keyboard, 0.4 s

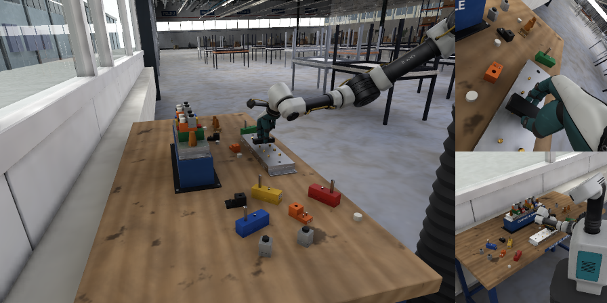R 133 385 1082, -3 100 1, -23 -2 97, 24, tips 15 28 124, 23 67 126, 6 67 125, -10 43 56, -22 42 51. Base. Camera 1327, -1 37 93, 100 4 0

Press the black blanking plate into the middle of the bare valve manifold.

> d1 f7 s1 q1 j1 x15 thumb 0 -1 1 middle 0 1 1
